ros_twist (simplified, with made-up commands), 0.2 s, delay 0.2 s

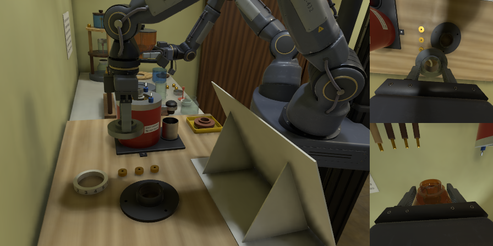R 620 -246 262, 82 57 0, -57 82 0, 79. L 556 271 198, 0 0 -100, -33 94 0, 50. Base. Camera 406 836 470, 1 -91 -42, -100 -5 7

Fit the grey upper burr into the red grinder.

right_twist: {linear: {x: 0.000, y: 0.000, z: 0.000}, angular: {x: 0.00, y: 0.00, z: 0.00}}
right_gripper: {position: 0.077}
left_twist: {linear: {x: 0.017, y: -0.227, z: 0.089}, angular: {x: 0.00, y: 0.00, z: 0.00}}
left_gripper: {position: 0.040}
cmd_vel: {linear: {x: 0.000, y: 0.000}, angular: {z: 0.00}}
